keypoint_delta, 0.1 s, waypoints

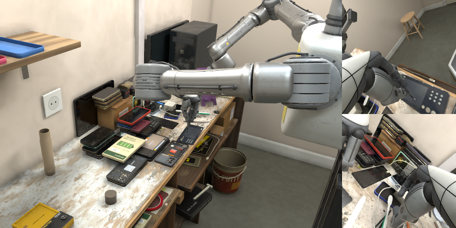R 124 625 1360, -17 99 1, -98 -17 7, 12, tips 16 31 122, 18 71 124, 7 47 80, -11 44 71. L 110 633 1188, 1 100 0, -83 1 -56, 1, tips 17 -42 134, 26 -59 136, 7 -60 135, -11 -65 130. Camera 710, 2 46 89, 100 -5 0

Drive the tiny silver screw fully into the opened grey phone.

R500500500496499501505501500t500500500i500499500m500500500r501500500 L500501499503500503496500498t503487495i497511495m500502499r500500500
